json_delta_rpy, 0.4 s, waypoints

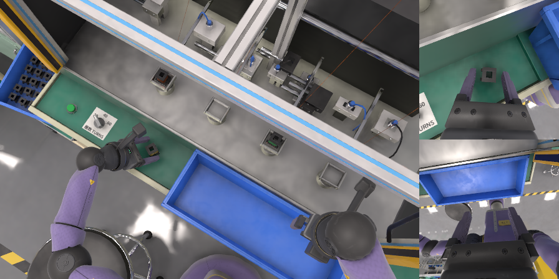R 326 37 344, 0 0 -100, 0 -100 0, 68. L 336 445 81, 58 -35 -73, -52 -86 0, 47. Camera 227 196 1051, 21 13 -97, 52 -86 0

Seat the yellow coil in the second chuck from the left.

{"right": {"position": {"x": -0.5, "y": -0.2, "z": 0.4}, "rotation": {"roll": 0.1, "pitch": -0.1, "yaw": 0.0}}, "left": {"position": {"x": 0.0, "y": -0.1, "z": -5.1}, "rotation": {"roll": 0.1, "pitch": 0.0, "yaw": 0.0}}}
